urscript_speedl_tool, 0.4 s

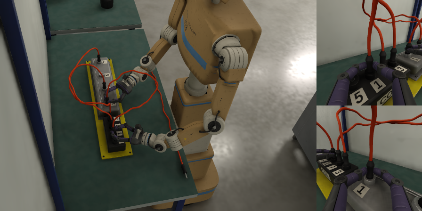R -125 1406 1205, -66 10 -74, -75 0 66, 11, tips 0 -12 144, 0 15 146. L -80 1405 1016, -95 10 31, 31 1 95, 10, tips 0 15 145, 0 -12 146. Base. Camera 1501, 7 76 64, 100 -9 0

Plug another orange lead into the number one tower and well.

speedl(in_tool([0.024, 0.002, 0.003, 0.00, 0.00, 0.00]), a=5) # right
rq_move(255) # right
set_thumb([0.000, 0.000, 0.000]) # right
set_index([0.000, 0.000, 0.000]) # right
speedl(in_tool([0.022, -0.005, 0.002, 0.00, 0.00, -0.01]), a=5) # left
rq_move(255) # left
set_thumb([0.000, 0.000, 0.000]) # left
set_index([0.000, 0.000, 0.000]) # left
set_base([0.000, 0.000, 0.000])
